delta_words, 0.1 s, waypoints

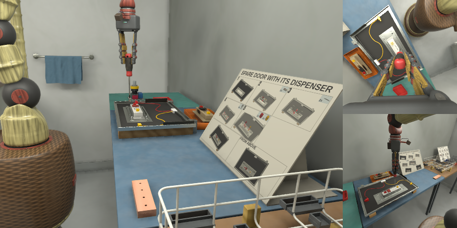R -184 51 1134, 0 100 1, -97 0 25, 30. Camera 301, 1 25 97, 100 -2 0

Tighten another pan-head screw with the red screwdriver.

R right 11 down 8 near 43 ccw 39 close 30
